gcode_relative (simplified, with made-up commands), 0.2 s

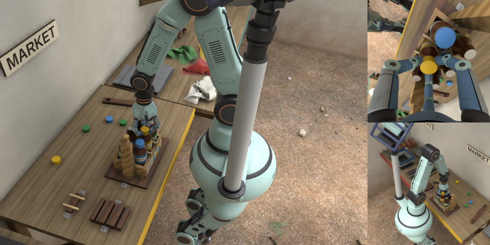R 298 25 187, -2 0 -100, 100 2 -2, 27, tips 0 -21 145, 19 11 145, -19 11 145. Base. Camera -21 805 1041, 15 -71 -69, -96 -28 8

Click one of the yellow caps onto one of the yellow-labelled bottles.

G91 G1 X0.0 Y0.0 Z-13.5 A0.0 B0.0 C0.0 S13.4
M100 (thumb) 0.0 -25.1 14.8
M100 (index) 29.7 17.5 24.4
M100 (middle) -30.3 16.2 24.5
